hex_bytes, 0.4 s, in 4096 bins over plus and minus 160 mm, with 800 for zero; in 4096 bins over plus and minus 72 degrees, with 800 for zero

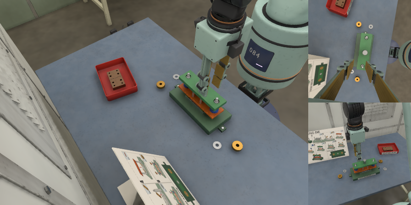R 150 590 491, -1 100 1, 81 1 58, 49. Base. Camera 790, -5 81 59, 100 6 0

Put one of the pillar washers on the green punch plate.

41B68A9CC800800800BF0800800800
